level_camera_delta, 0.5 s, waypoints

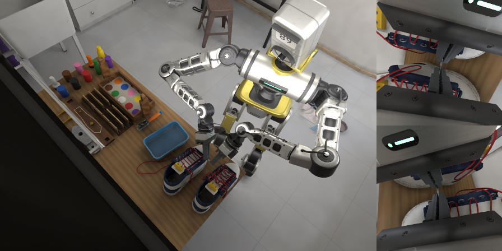R 132 975 385, 8 67 -74, -53 -60 -60, 3. L 163 971 362, -50 79 -36, 52 61 60, 3. Base. Camera 1859, 5 87 49, 100 -5 0

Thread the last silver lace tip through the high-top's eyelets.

R499494503500500500497 L501498501500500500515 B500500500
